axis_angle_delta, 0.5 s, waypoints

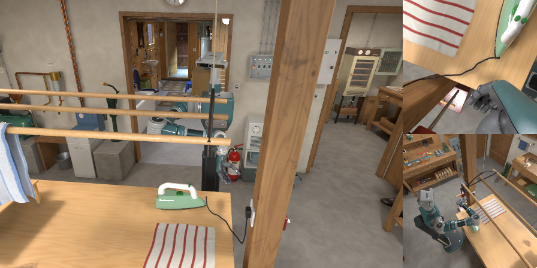R 444 121 231, 36 76 -54, -1 -57 -82, 61, tips 15 9 125, 21 85 126, 4 85 125, -12 85 121, -28 87 109. Camera 1446 16 939, -90 -6 -42, -8 100 2

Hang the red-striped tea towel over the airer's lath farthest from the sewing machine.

position: 7.9 -14.7 -7.6; rotation: -1.00 0.02 0.01 35.4; gripper: 6.2; index: 0.0 0.0 0.0; little: 0.0 0.0 0.0
